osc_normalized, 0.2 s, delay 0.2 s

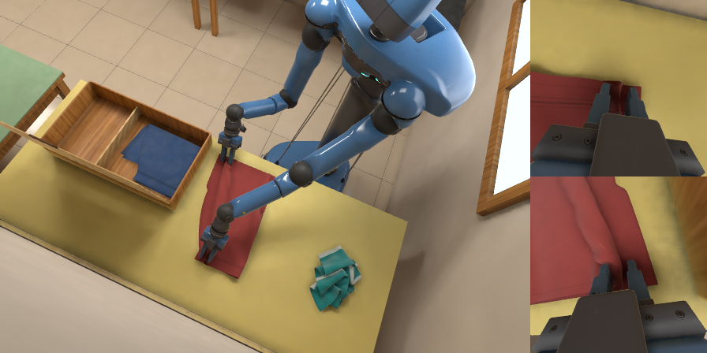R 546 -110 29, 44 44 -78, 53 -83 -17, 27. L 834 218 30, 61 31 -73, 50 -87 4, 27. Base. Camera 862 463 1403, -28 -28 -92, -83 54 9

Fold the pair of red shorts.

[0.025, -0.040, -0.002, -0.093, -0.059, 0.002, 0.23, 0.025, -0.037, -0.001, -0.063, -0.039, 0.000, 0.24, 0.000, 0.000, 0.000]
